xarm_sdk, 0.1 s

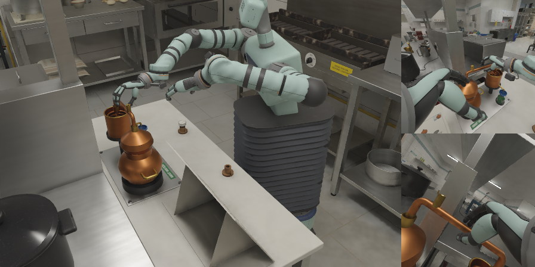R 709 203 303, 45 46 -76, 79 19 58, 26, tips 12 20 105, 18 58 105, 3 59 105. L 499 324 383, 11 -66 -75, -99 -17 1, 70, tips 12 2 105, 18 -81 106, 3 -80 105. Base. Camera 596 1429 927, -12 -83 -54, -99 17 -3
right.set_servo_cartesian([709.4, 203.5, 303.0, 142.5, -16.3, 115.4])
right.set_gripper_position(275)
right.move_thumb(12.3, 20.0, 104.8)
right.move_index(17.9, 58.3, 105.3)
right.move_middle(3.0, 59.0, 104.9)
left.set_servo_cartesian([499.0, 324.0, 383.0, 179.3, -41.8, -79.6])
left.set_gripper_position(736)
left.move_thumb(12.2, 1.9, 104.7)
left.move_index(18.0, -80.7, 105.6)
left.move_middle(3.4, -80.3, 105.1)
base.move(0.0, 0.0, 0.0)

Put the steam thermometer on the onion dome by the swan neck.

right.set_gripper_position(357)
right.move_thumb(12.3, 16.0, 104.8)
right.move_index(17.9, 63.2, 105.0)
right.move_middle(3.0, 62.3, 105.4)
left.set_servo_cartesian([499.0, 323.9, 383.0, 179.3, -41.8, -79.7])
left.set_gripper_position(731)
left.move_thumb(12.3, 1.4, 104.7)
left.move_index(17.9, -80.6, 105.8)
left.move_middle(3.8, -79.8, 105.3)
